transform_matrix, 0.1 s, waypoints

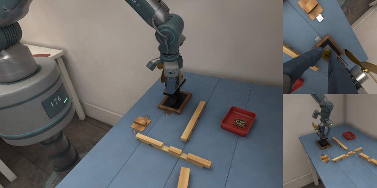R 633 121 921, -7 23 -97, -25 94 24, 22. Base. Camera 733 -509 1340, -28 77 -58, 96 25 -12
matrix: -0.966 -0.249 -0.074 0.633 -0.259 0.938 0.232 0.121 0.012 0.243 -0.970 0.921; gripper: 0.022
base: 0.000 0.000 0.000

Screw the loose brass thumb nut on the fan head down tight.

matrix: -0.999 0.045 -0.027 0.635 0.037 0.968 0.247 0.120 0.038 0.246 -0.969 0.921; gripper: 0.009
base: 0.001 0.000 0.000
